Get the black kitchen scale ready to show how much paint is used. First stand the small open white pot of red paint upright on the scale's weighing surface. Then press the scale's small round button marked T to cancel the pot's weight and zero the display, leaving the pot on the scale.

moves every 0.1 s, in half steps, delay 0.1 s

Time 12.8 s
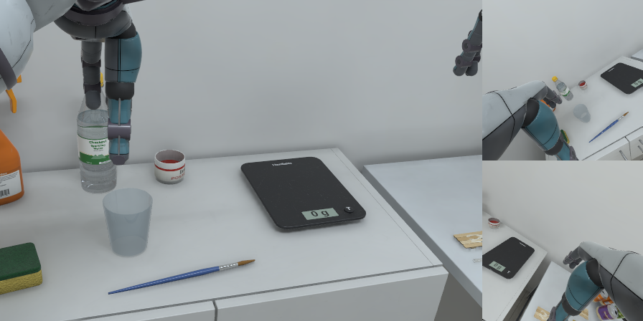C529 R603575458499600501471499596119t521486652i530630654m506630655e692586385 L469574399500600500529500404119t522514652i530370654m506370654e399568303

hold
L501502508500502500500t500497501i500503501m500504500
L503506519500506502500t500493501i500507501m500507500
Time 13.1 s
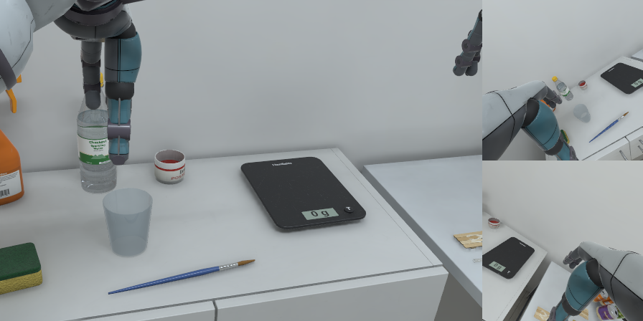C529 R603575458499600501471499596119t521486652i530630654m506630655e692586385 L469574399500600501529500404119t522514652i530370654m506370654e399568303

L508514544501512504500t500490501i500510501m500510500
L512524569503520507500t500489500i500510500m500511500
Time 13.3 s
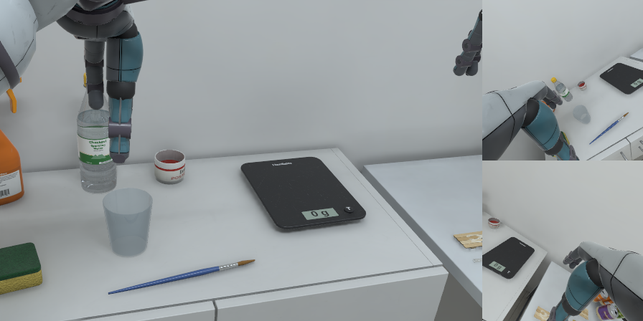C529 R603574458499600501471499596119t521486652i530630654m506630655e692586385 L470574402499600500527501404113t522509653i530376655m506375654e400568304

L515532591503528509500t500490500i500510500m500511500
L519536602503532509500i500506500m500505500e524518556
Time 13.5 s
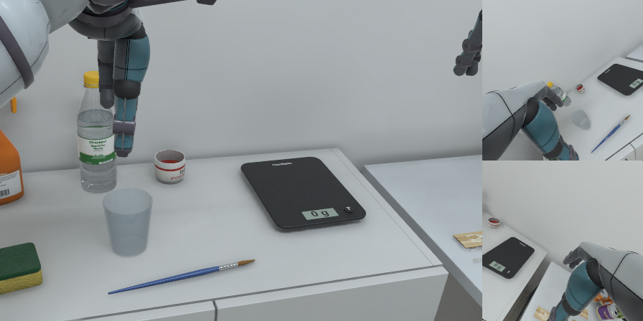C529 R603574458500600501471499596119t521486652i530630654m506630655e692586385 L471577410497600501519502402099t522502653i530383655m506382654e401570308

L520540606505534509500t500492501i500504500m500503500e526520556
L518542606506536511500t500497500i500500499e528520555
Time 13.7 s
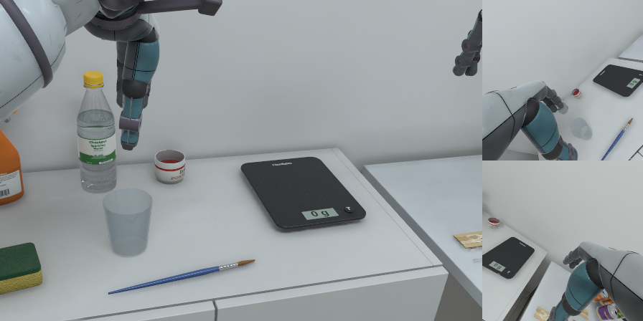C529 R603575458500600501471499596119t521486652i530630654m506630655e692586385 L473581420494600502507502400090t522497653i530387655m506386654e404572314

L517544604506538511500t500497500i500503500m500505500e528524553
L517546602506538511500t500495500i500503500m500502500e531524551
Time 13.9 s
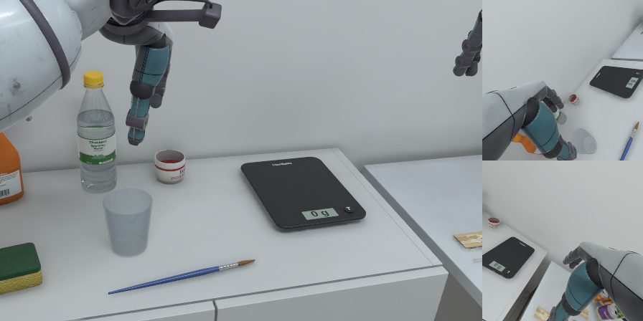C529 R603574458500600501471499596119t521486652i530630654m506630655e692587385 L474585431490599504494504400087t522494654i530388654m506387654e407574320

L516550595506538511500t500485500i500510501m500506500e531526549
L516548593506538511500t500501500i500501500m500501500e532526545
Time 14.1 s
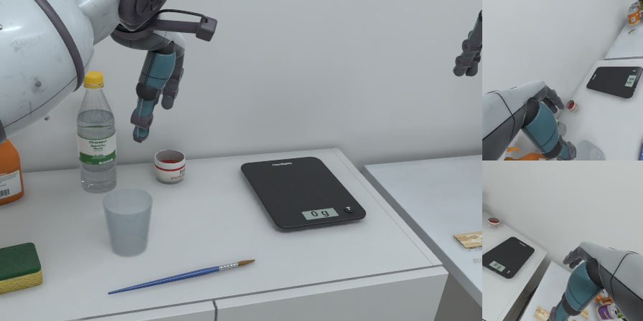C529 R603575458500600501471499596119t521486652i530630654m506630655e692587385 L476590442487599507481505402082t522492654i530390655m506389654e410576326

L513550585504538511500t499504500m500501500e532526543
L514550581505538509500e532524541
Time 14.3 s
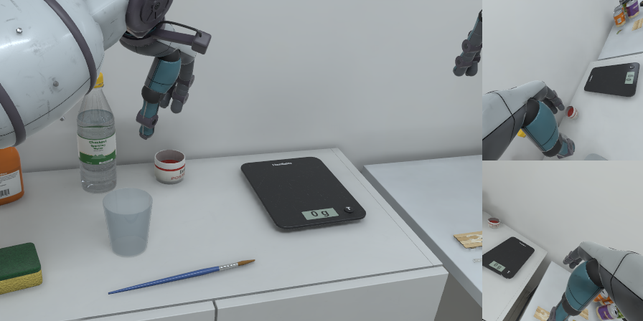C529 R603575458500600501471499596119t521486652i530630654m506630655e692586385 L478594451485598510467505406075t522488654i530393655m506391654e413578331

L513552577507538509500e532520541
L511554573506538511500
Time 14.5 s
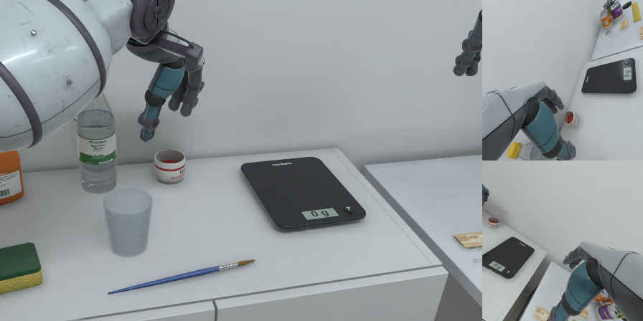C529 R603575458500600501471499596119t521486652i530630654m506630655e692586385 L479600459483598513455504411081t521492654i530391655m506391654e417580336

L510556566506538511500
L511556560506538511500
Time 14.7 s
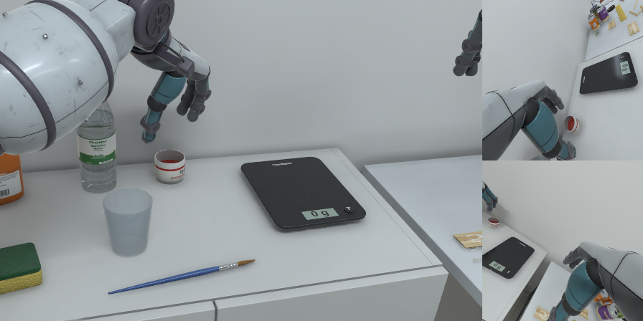C529 R603575458500600501471499596119t521486652i530630654m506630655e692587385 L480605467481597517443504418081t521493654i530391655m506391654e421582340

L508552554504536511500
L507548546505534509500
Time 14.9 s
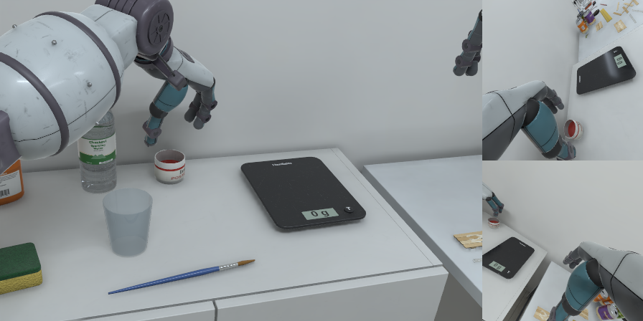C529 R603575458500600501471499596119t521486652i530630654m506630655e692586385 L481611473480595522432502426081t521493654i530391655m506391654e424585344

L505540535503528507500
L505528523503518505500
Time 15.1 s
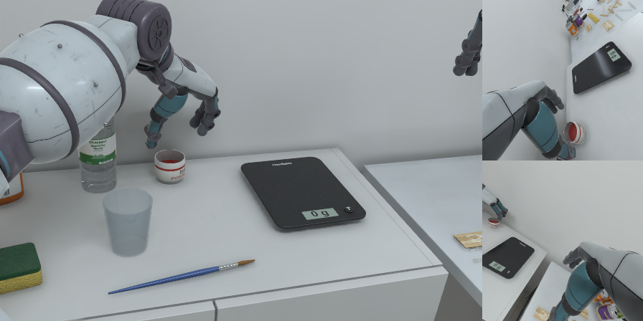C529 R603575458500600501471499596119t521486652i530630654m506630655e692586385 L482616477480595525424501435081t521493654i530391655m506391654e428587347

L502512510503510505500
L502504502502504502500
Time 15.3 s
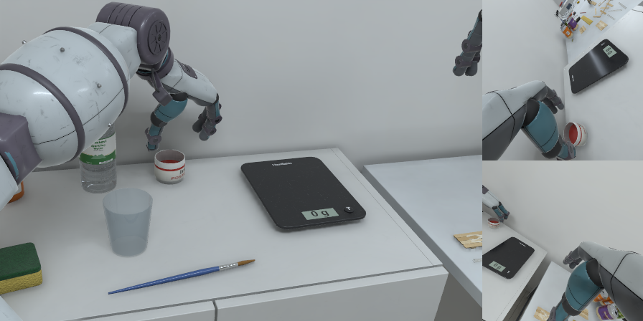C529 R603575458500600501471499596119t521486652i530630654m506630655e692586385 L482618480480594527421500439081t521493654i530391655m506391654e430588349

L500500500
hold
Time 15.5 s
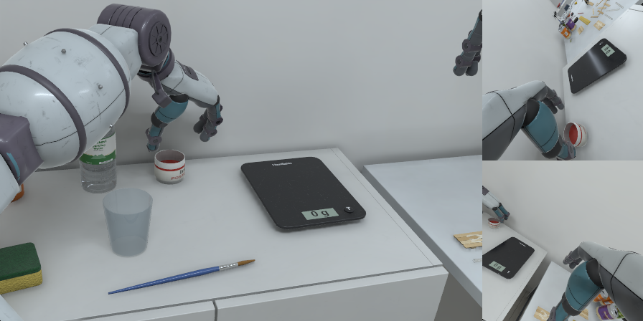C529 R603575458499600501471499596119t521486652i530630654m506630655e692586385 L482618480479594528420500440081t521493654i530391655m506391654e430589349

hold
L500504500
L498510502t500502500
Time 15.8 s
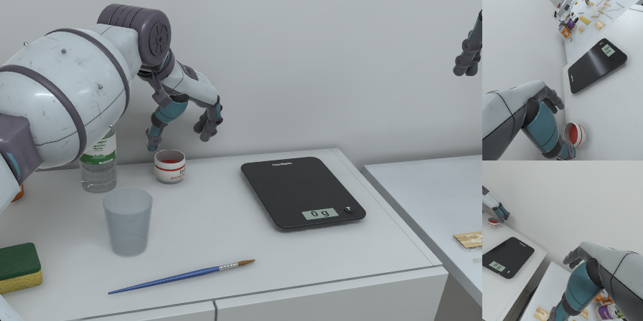C529 R603575458499600501471499596119t521486652i530630654m506630655e692586385 L482618480479594527420500440081t521493654i530391655m506391654e430589350

L495522505t500498500i500504500m500504500
L493534509t500497500i500505500m500505500
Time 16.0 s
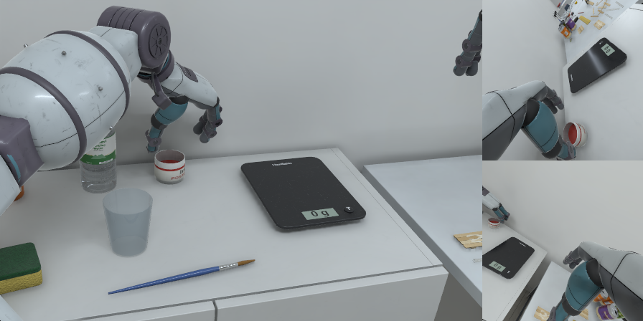C529 R603575458499600501471499596119t521486652i530630654m506630655e692586385 L482619480479594528420500440082t521493654i530391655m506391654e430589349

L492544511t500493500i500505500m500505500
L492546513t500491500i500505500m500505500e504514501
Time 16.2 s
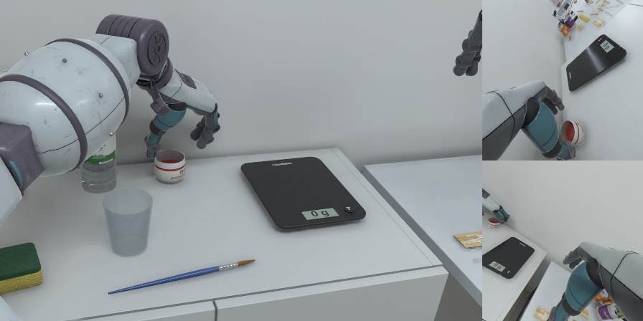C529 R603575458499600501471499596119t521486652i530630654m506630655e692586385 L481623481479594527420500440076t521491654i530395655m506395654e431591350

L492546511t500498500i500505500m500505500
L490544511t500498500i500505500m500505500
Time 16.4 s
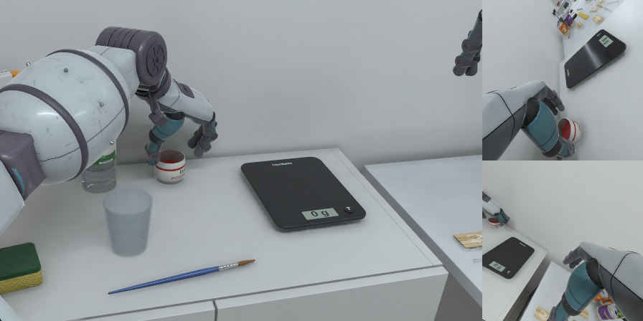C529 R603575458499600501471499596119t521486652i530630654m506630655e692587385 L480628483479594527420500440068t521486654i530397655m506397654e432593350

L495538509t500498500i500505500m500505500
L495526507i500505500m500505500
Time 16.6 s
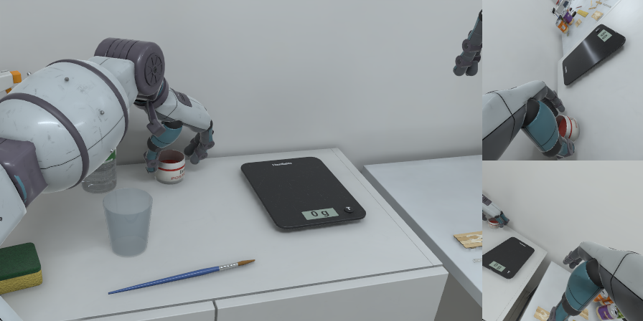C529 R603575458499600501471499596119t521486652i530630654m506630655e692587385 L479633484479594527420500440065t521486654i530400655m506400655e432594350

L497514504t500497500i500505500m500505500
Lt500496500i500505500m500505500
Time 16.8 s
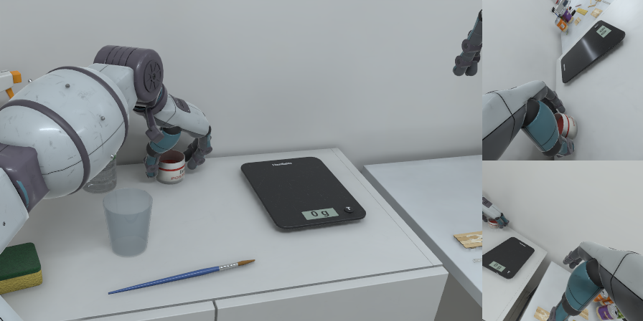C529 R603575458499600501471499596119t521486652i530630654m506630655e692587385 L479635484479594527420500440060t521484654i530403655m506404655e433596350

Li500505500m500505500
Lt500496500i500505500m500505500
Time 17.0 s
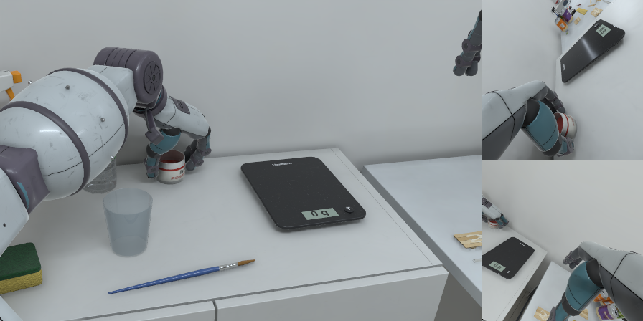C529 R603575458499600501471499596119t521486652i530630654m506630655e692587385 L479635484479594527420500440055t521482654i530407655m506407655e433596350

Lt500495500i500505500m500505500
Lt500500499i500505500m499500500
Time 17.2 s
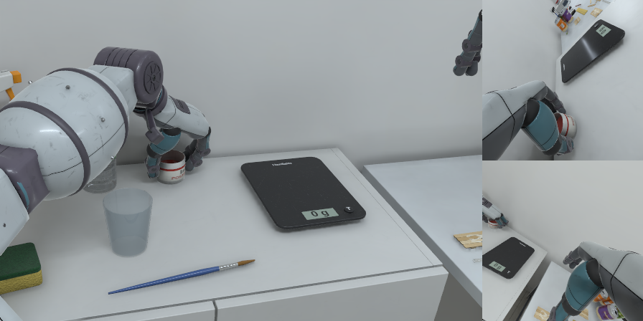C529 R603575458499600501471499596119t521486652i530630654m506630655e692587385 L479635484479594527420500440051t521481654i530410655m506409655e433596350

Lt500498500i500501500m500501500
Lt500494499i500502499m500502499
L502494500t501489499i500504499m500503499
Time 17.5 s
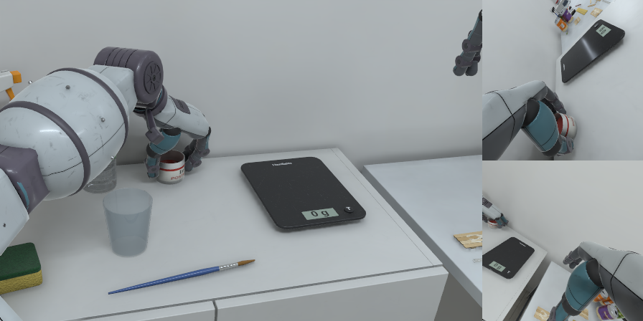C529 R603575458499600501471499596119t521486652i530630654m506630655e692587385 L479635484479594527420500440051t521481654i530411655m506409655e433596350

L504484501t501488499i500506499m500503499
L506466499
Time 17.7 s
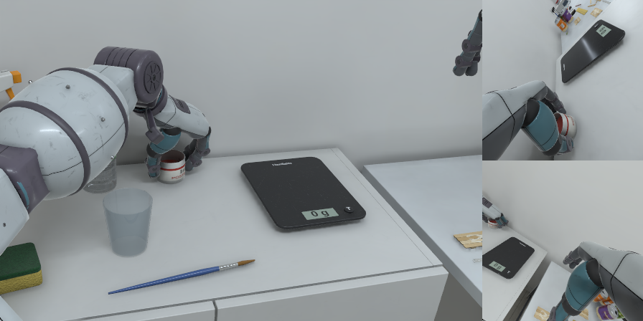C529 R603575458499600501471499596119t521486652i530630654m506630655e692587385 L479635484479594527420500440049t522479653i530411654m506410655e433596350

L508450499i500507499m500505499
L508448499
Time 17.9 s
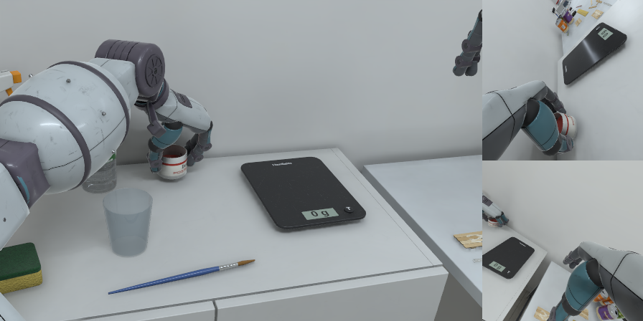C529 R603575458499600501471499596119t521486652i530630654m506630655e692587385 L480631484479594528420500440048t522479654i530411655m506409655e433595351

L508460499
L504480499
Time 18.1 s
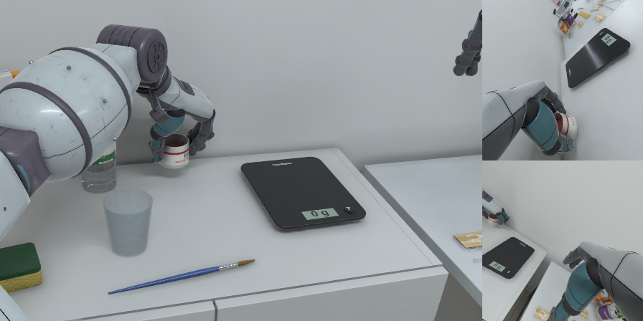C529 R603574458499600501471499596119t521486652i530630654m506630655e692587385 L481626484479594528420500440048t522479654i530411655m506410655e433593351

hold
hold
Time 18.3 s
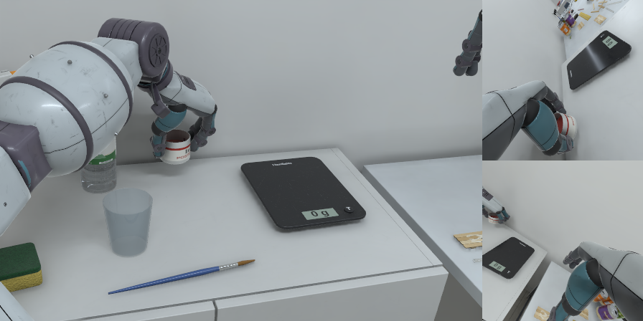C529 R603575458499600501471499596119t521486652i530630654m506630655e692587385 L481624484479594527420500440048t522479654i530411655m506410655e433592352

hold
L508498499e500492502
L520498499
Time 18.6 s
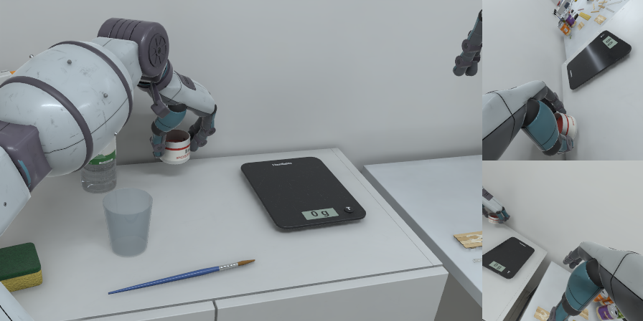C529 R603575458499600501471499596119t521486652i530630654m506630655e692587385 L481624484479594527420500440048t522479654i530411655m506410655e433592352

L539498498
L557502497
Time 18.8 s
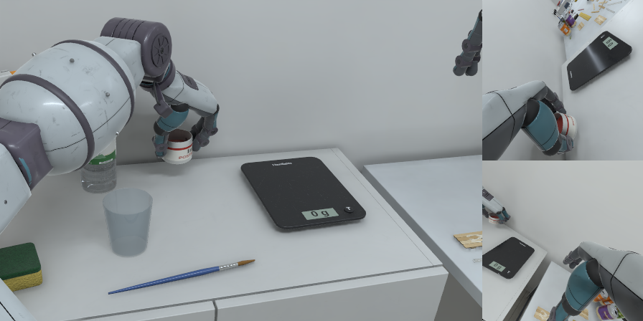C529 R603575458499600501471499596119t521486652i530630654m506630655e692587385 L483624484479594528420500440048t522479654i530411655m506410655e433591352

L576500495
L588500493e523498520
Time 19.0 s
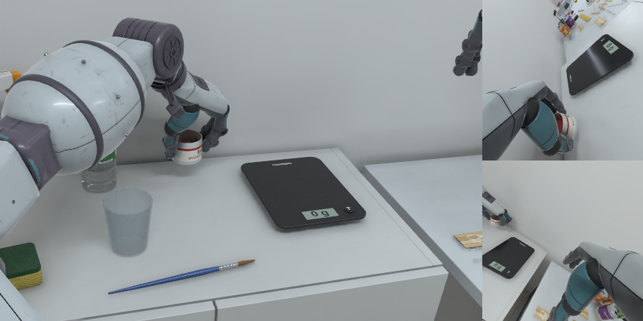C529 R603575458499600501471499596119t521486652i530630654m506630655e692587385 L488624484479594528420500440048t522479654i530411655m506410655e435591353

L599500491e529496525
L600498491e532494527
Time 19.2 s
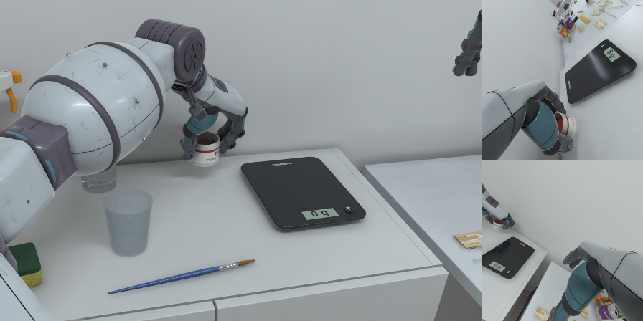C529 R603575458500600501471499596119t521486652i530630654m506630655e692587385 L497624483479594527420500440048t522479654i530411655m506410655e437591355

L602500491t499489498
L600498493
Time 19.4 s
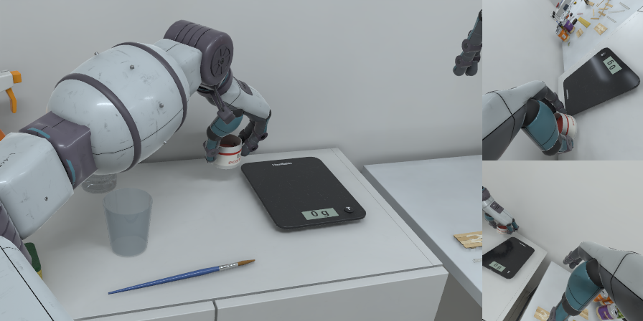C529 R603575458500600501471499596119t521486652i530630654m506630655e692586385 L507624482479594527420500440048t522479654i530411655m506410655e440591358

L600500493
L596500492
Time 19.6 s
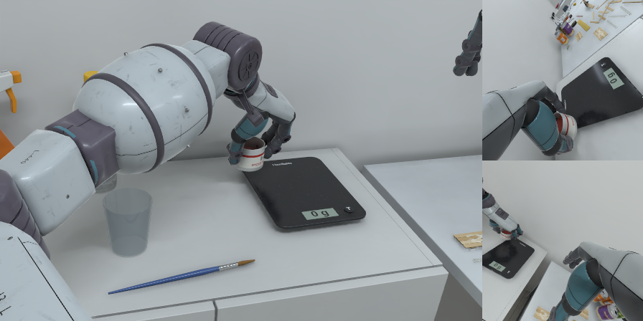C529 R603575458500600501471499596119t521486652i530630654m506630655e692586385 L518624481479594527420500440048t521479653i530411655m506410655e445591361

L590506493e541500526
L578514494e535502521
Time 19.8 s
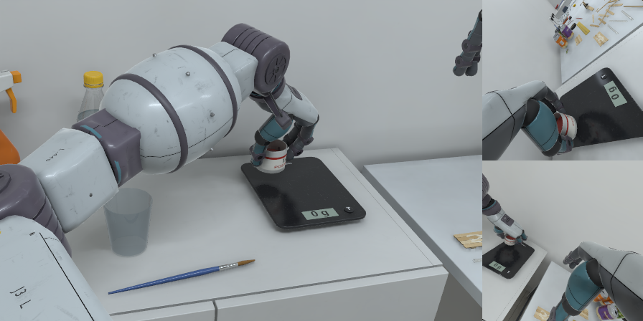C529 R603575458500600501471499596119t521486652i530630654m506630655e692586385 L528624481479594527420500440048t521479653i530411655m506410655e449591364

L549524497e525510512
L520532499e510516501
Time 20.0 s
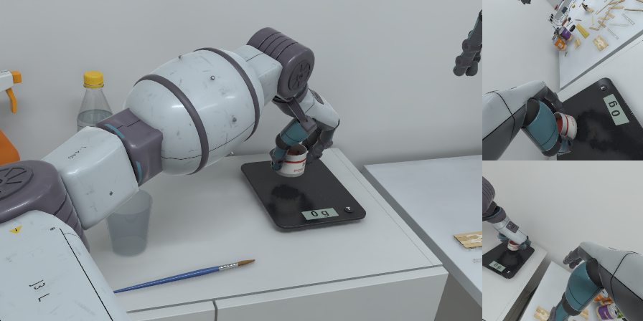C529 R603575458499600501471499596119t521486652i530630654m506630655e692587385 L536626480479594527420500440048t521479653i530411655m506410655e453591366

R498500500 L502528498
L500520498
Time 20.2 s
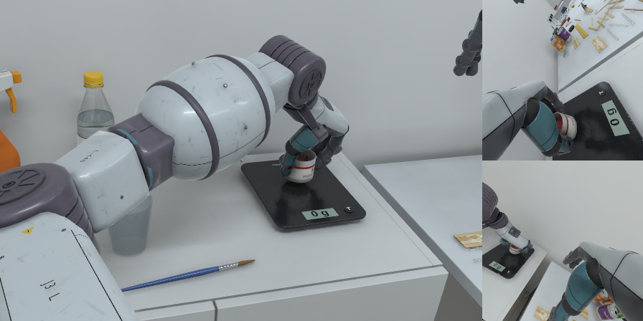C529 R603575458499600501471499596119t521486652i530630654m506630655e692586385 L539628480479594527420500440048t521479653i530411655m506410655e455592367

L500508500
hold
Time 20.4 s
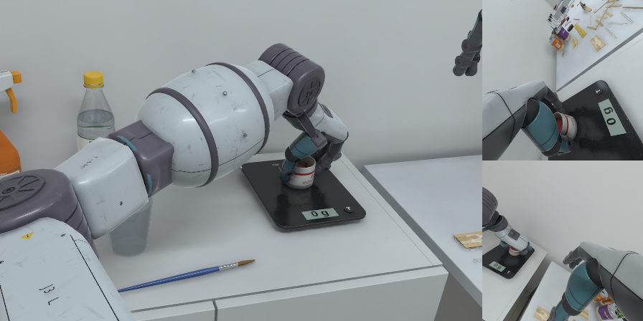C529 R603575458500600501471499596119t521486652i530630654m506630655e692587385 L539631480479594527420500440048t521479653i530411655m506410655e454594366

hold
Lt501495500i500503500m500502500
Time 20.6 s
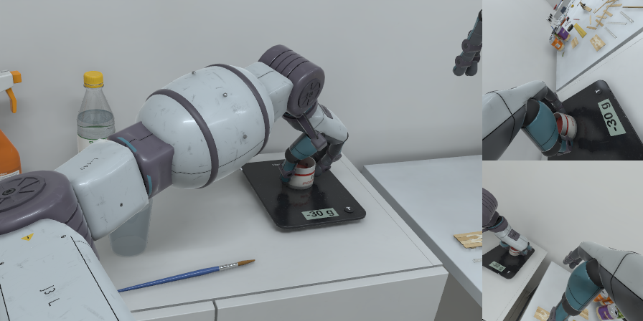C529 R603575458499600501471499596119t521486652i530630654m506630655e692587385 L539631480479594528420500440048t521479653i530411655m505410655e454594366

Lt501500500i500501500m500501500
R502500500 Lt500501500i500499500m500499500
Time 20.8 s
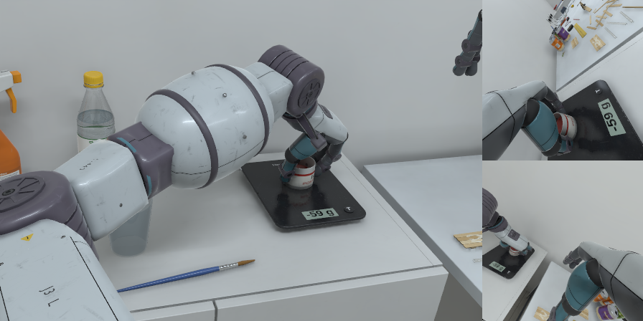C529 R603575458499600501471499596119t521486652i530630654m506630655e692587385 L539631480479594528420500440048t521479653i530411655m505410655e454594366

hold
Lt500501500i500499500m500498500
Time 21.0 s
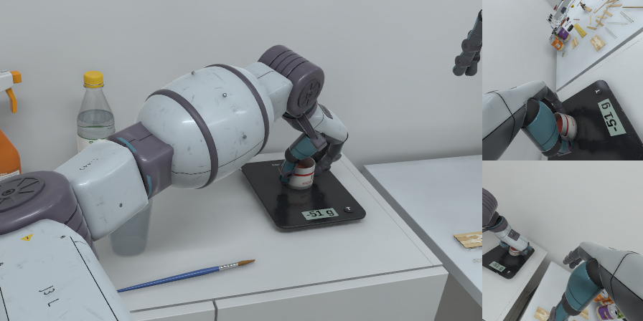C529 R603575458499600501471499596119t521486652i530630654m506630655e692587385 L539631480479594528420500440050t521481653i530411655m505410655e454594366

Li500498500
Lt500505500i500494500m500495500
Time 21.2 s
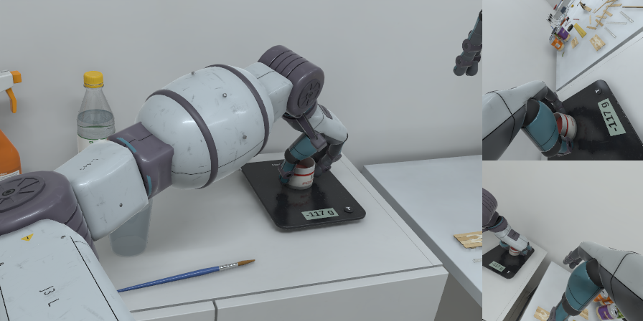C529 R603575458499600501471499596119t521486652i530630654m506630655e692587385 L539631480479594527420500440052t521481653i530410655m505409655e454594366

Lt500507500i500489500m500491500
Lt500509500i500488500m500488500
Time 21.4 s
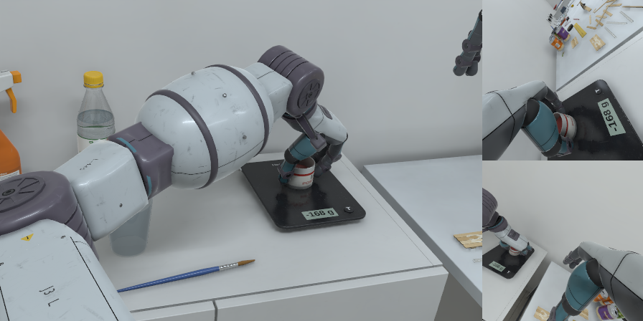C529 R603575458499600501471499596119t521486652i530630654m506630655e692587385 L539631480479594527420500440055t521483653i530408655m505407655e454594366

Lt500509500i500488500m500488500
Li500492500
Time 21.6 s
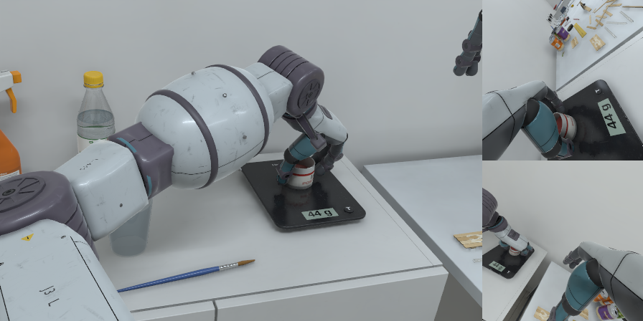C529 R603575458499600501471499596119t521486652i530630654m506630655e692587385 L539631480479594527420500440068t521488653i530400655m505400655e454594366

Lt501502500
hold
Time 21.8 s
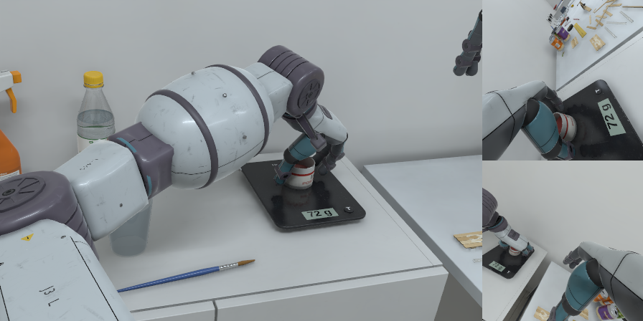C529 R603575458499600501471499596119t521486652i530630654m506630655e692587385 L539631480479594527420500440079t521493653i530393655m505393655e454594366

hold
hold
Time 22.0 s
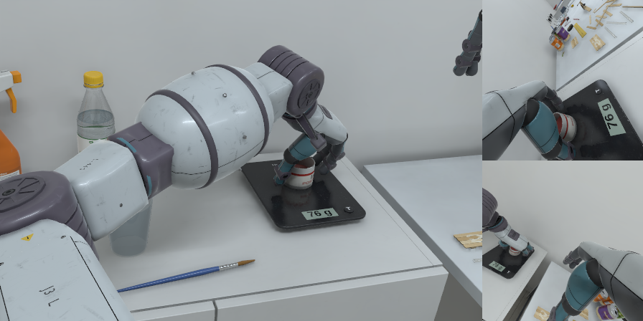C529 R603575458499600501471499596119t521486652i530630654m506630655e692587385 L539631480479594527420500440080t521493653i530392655m505392655e454594366

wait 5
L502496498
L503486496
L507468493498500500500
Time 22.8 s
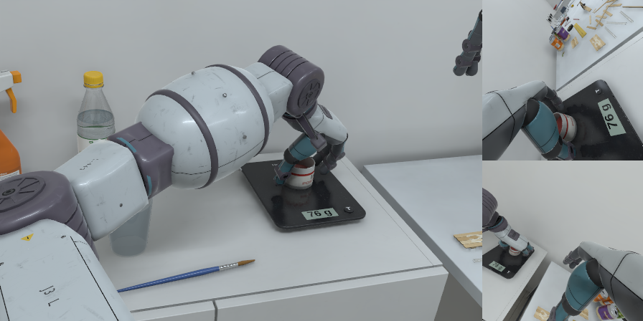C529 R603575458499600501471499596119t521486652i530630654m506630655e692587385 L539631480479594527420500440080t521493653i530392655m505392655e454594366

L510448487496500499500
L514438476488498498500
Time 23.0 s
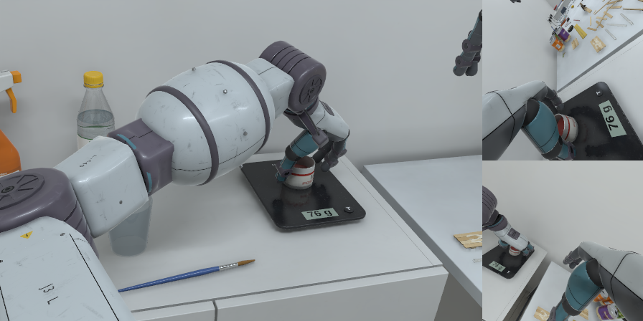C529 R603575458499600501471499596119t521486652i530630654m506630655e692587385 L539628479479594527420500440080t521493653i530392655m505392655e454593367

L513438466477498494500
L508454449469498493500e505464509
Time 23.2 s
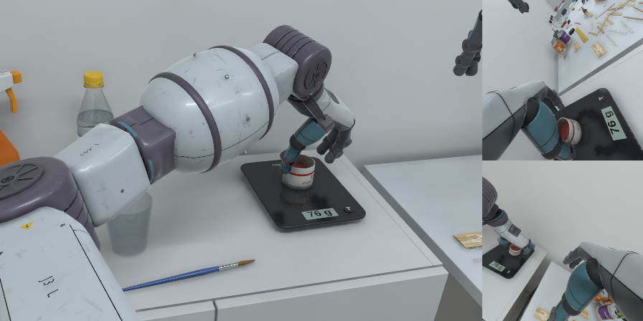C529 R603575458499600501471499596119t521486652i530630654m506630655e692586385 L541622477480595524420498440080t521493653i530392655m505392655e455590367

L500482431464498495500e490480497
L492504422466496495500e479498489
